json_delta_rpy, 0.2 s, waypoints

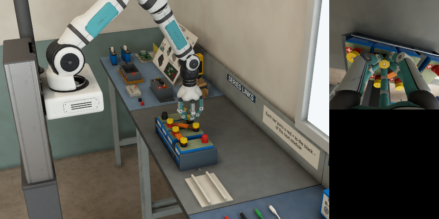R 558 73 969, 0 0 -100, -65 -76 0, 21, tips 0 -18 146, 17 -5 146, 11 16 147, -11 15 146, -18 -6 146. Base. Camera -42 -1555 1858, 26 86 -44, 95 -30 -3

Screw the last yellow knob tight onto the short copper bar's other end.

{"arm": {"position": {"x": -0.9, "y": 0.0, "z": 1.2}, "rotation": {"roll": -0.1, "pitch": 0.0, "yaw": -13.8}, "grip": 0.15, "thumb": {"thumb_x": 0.0, "thumb_y": -1.1, "thumb_z": 0.1}, "index": {"index_x": 1.1, "index_y": -0.1, "index_z": 0.1}, "middle": {"middle_x": 0.1, "middle_y": 1.1, "middle_z": 0.1}, "ring": {"ring_x": -1.3, "ring_y": 1.4, "ring_z": 0.4}, "little": {"little_x": -1.1, "little_y": -0.1, "little_z": 0.1}}, "base": {"forward": -0.4, "left": 0.0, "turn_left": 0.0}}
